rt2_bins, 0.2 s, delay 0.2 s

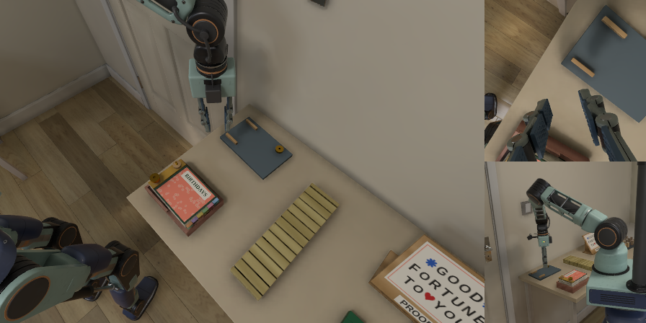R 459 -369 120, 0 0 -100, 42 -91 0, 38. Base. Camera 56 -579 676, 49 17 -86, 35 -94 2

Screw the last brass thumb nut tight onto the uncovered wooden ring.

0 145 120 123 128 130 156 185 128 128 128
